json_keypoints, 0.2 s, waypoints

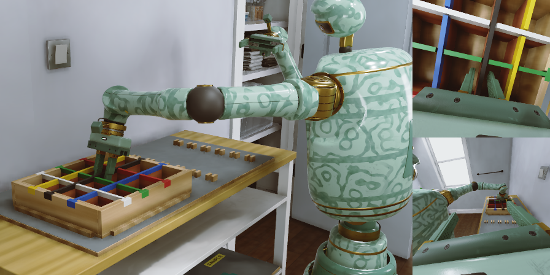R 431 -81 375, -17 98 -7, 98 17 10, 110. L 537 569 64, 0 33 -94, 100 0 0, 28. Base. Camera -427 1535 556, 53 -81 -27, -83 -55 3
{"right": {"points": [450.9, -198.6, 383.6, 367.0, -92.0, 368.6, 494.3, -69.3, 381.8]}, "left": {"points": [536.3, 529.0, 177.3, 560.5, 569.1, 64.2, 512.6, 569.0, 64.1]}, "base": [0.0, 0.0, 0.000]}

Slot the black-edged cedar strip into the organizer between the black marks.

{"right": {"points": [450.7, -198.7, 383.4, 366.9, -92.1, 368.4, 494.2, -69.3, 381.7]}, "left": {"points": [533.6, 526.5, 221.0, 556.8, 566.7, 107.8, 508.8, 566.4, 108.0]}, "base": [0.2, 0.5, 0.001]}
